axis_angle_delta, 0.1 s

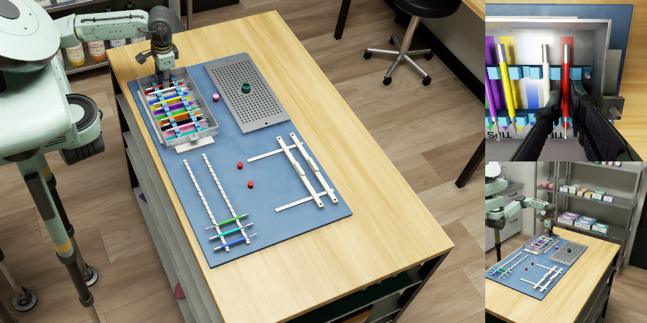R 550 257 41, 0 0 -100, 0 100 0, 12. Base. Camera 186 -983 1289, 30 54 -79, 91 -41 6

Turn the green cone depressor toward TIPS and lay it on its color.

position: 0.0 0.0 0.7; rotation: -0.71 -0.66 0.23 0.1; gripper: 2.1
base: 0.0 0.0 0.0
